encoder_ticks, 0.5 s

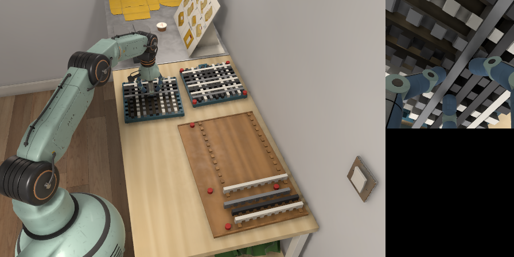R joints 80 65 46 7 67 -35, 100 -682 47, 0 -1 -100, 67 -74 0, 37, tips 0 -14 147, 29 16 146, -29 16 148. Torso joints 291. Base. Camera -702 254 1073, 37 -59 -72, -85 -53 0
2961,2787,2577,2129,2813,1649,37,0,-14,147,29,16,146,-29,16,148,291,0,0,2048

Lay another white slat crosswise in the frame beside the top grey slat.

3024,2697,2710,2133,2778,1574,39,0,-14,147,30,17,146,-30,16,146,291,0,0,2048
